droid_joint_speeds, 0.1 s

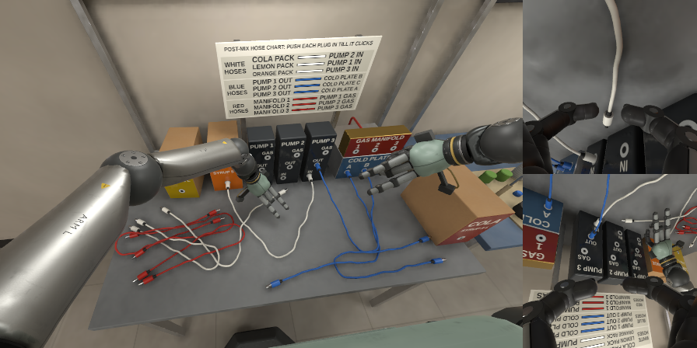R joints 117 100 -106 124 -60 8 -6, 488 -388 332, 55 37 -75, -57 82 -1, 25, tips 0 -22 129, 23 103 129, 0 21 130, -23 103 129. L joints 79 -3 -114 49 -45 14 -1, 627 -95 43, 7 -35 -94, 87 48 -11, 22, tips 0 21 129, 23 -103 129, 0 -19 130, -23 -102 129. Torso joints 816. Base. Camera 133 -12 741, 66 -8 -75, -13 -99 0

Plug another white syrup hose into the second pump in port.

[0.00, 0.00, 0.00, 0.01, 0.00, -0.01, 0.01, 0.80, 0.000, 0.000, 0.000, 0.000, 0.000, 0.000, 0.000, 0.000, 0.000, 0.000, 0.000, 0.000, -0.20, -0.38, -0.18, -0.73, 0.08, 0.29, -0.14, 0.85, 0.000, 0.015, 0.004, 0.000, -0.004, -0.014, 0.000, -0.021, 0.008, 0.000, -0.012, -0.008, 0.000, 0.000, 0.000, 0.00]
